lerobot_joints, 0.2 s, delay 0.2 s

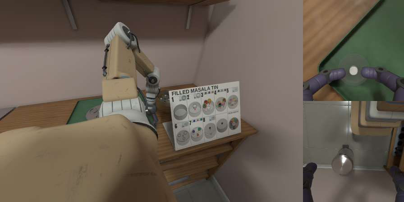R joints 116 34 -90 138 -84 23 105, 273 -212 125, 0 0 -100, 0 100 0, 126, tips 0 -74 146, 0 74 147. L joints 1 121 -44 119 -44 24 66, 134 513 16, -19 -20 -96, -73 68 0, 23, tips 0 20 130, 0 -20 130. Torso joints 476. Base. Head 75 35. Camera 45 87 501, 22 78 -58, 96 -27 0
{"right_j1.pos": 116.1, "right_j2.pos": 34.1, "right_j3.pos": -90.5, "right_j4.pos": 137.5, "right_j5.pos": -83.6, "right_j6.pos": 23.3, "right_j7.pos": 104.7, "right_grip.pos": 100, "right_thumb_x.pos": 0.0, "right_thumb_y.pos": -74.4, "right_thumb_z.pos": 146.1, "right_index_x.pos": 0.0, "right_index_y.pos": 73.6, "right_index_z.pos": 146.7, "left_j1.pos": 0.5, "left_j2.pos": 121.4, "left_j3.pos": -44.1, "left_j4.pos": 119.0, "left_j5.pos": -44.0, "left_j6.pos": 24.1, "left_j7.pos": 65.8, "left_grip.pos": 18, "left_thumb_x.pos": 0.0, "left_thumb_y.pos": 19.9, "left_thumb_z.pos": 130.1, "left_index_x.pos": 0.0, "left_index_y.pos": -20.0, "left_index_z.pos": 130.2, "t1.pos": 475.5, "forward.pos": 0.0, "left.pos": 0.0, "turn_left.pos": 0.0, "pan.pos": 74.6, "tilt.pos": 35.4}

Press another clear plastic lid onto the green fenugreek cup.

{"right_j1.pos": 116.1, "right_j2.pos": 34.0, "right_j3.pos": -90.5, "right_j4.pos": 137.4, "right_j5.pos": -83.6, "right_j6.pos": 23.3, "right_j7.pos": 104.7, "right_grip.pos": 100, "right_thumb_x.pos": 0.0, "right_thumb_y.pos": -74.4, "right_thumb_z.pos": 146.1, "right_index_x.pos": 0.0, "right_index_y.pos": 73.6, "right_index_z.pos": 146.8, "left_j1.pos": 0.1, "left_j2.pos": 120.5, "left_j3.pos": -44.3, "left_j4.pos": 118.8, "left_j5.pos": -43.8, "left_j6.pos": 22.9, "left_j7.pos": 65.7, "left_grip.pos": 9, "left_thumb_x.pos": 0.0, "left_thumb_y.pos": 14.2, "left_thumb_z.pos": 127.5, "left_index_x.pos": 0.0, "left_index_y.pos": -12.2, "left_index_z.pos": 127.3, "t1.pos": 475.5, "forward.pos": 0.0, "left.pos": 0.0, "turn_left.pos": 0.0, "pan.pos": 74.4, "tilt.pos": 35.5}
